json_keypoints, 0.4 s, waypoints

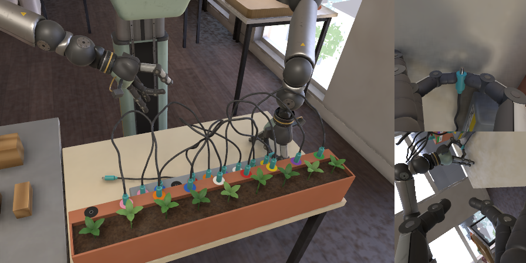R 427 -60 232, 25 86 -44, -38 -33 -86, 27, tips 0 -24 145, 23 101 131, 0 21 146, -23 101 131. L 590 257 12, -1 1 -100, 100 5 -1, 7, tips 0 14 128, 23 -88 141, 0 -10 130, -23 -91 139. Base. Camera 1162 -278 711, -70 32 -64, 36 93 7
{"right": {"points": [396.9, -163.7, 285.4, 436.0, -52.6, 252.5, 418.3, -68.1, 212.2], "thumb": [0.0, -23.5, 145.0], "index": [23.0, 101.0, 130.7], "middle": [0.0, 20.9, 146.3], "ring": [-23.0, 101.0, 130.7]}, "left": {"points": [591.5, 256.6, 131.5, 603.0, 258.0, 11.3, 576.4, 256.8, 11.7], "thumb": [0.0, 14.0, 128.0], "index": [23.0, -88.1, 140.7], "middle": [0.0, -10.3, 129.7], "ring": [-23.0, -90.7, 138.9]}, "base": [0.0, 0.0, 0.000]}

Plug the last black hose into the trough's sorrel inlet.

{"right": {"points": [382.3, -140.1, 287.4, 421.6, -29.0, 254.7, 403.8, -44.6, 214.1], "thumb": [0.0, -23.4, 145.1], "index": [23.0, 103.0, 128.7], "middle": [0.0, 21.3, 146.4], "ring": [-23.0, 102.9, 128.8]}, "left": {"points": [539.8, 243.2, 152.1, 548.7, 244.5, 32.0, 528.7, 243.5, 32.2], "thumb": [0.0, -3.3, 117.3], "index": [23.0, -89.2, 140.0], "middle": [0.0, 16.6, 109.7], "ring": [-23.0, -88.0, 139.9]}, "base": [0.1, -0.1, 0.000]}
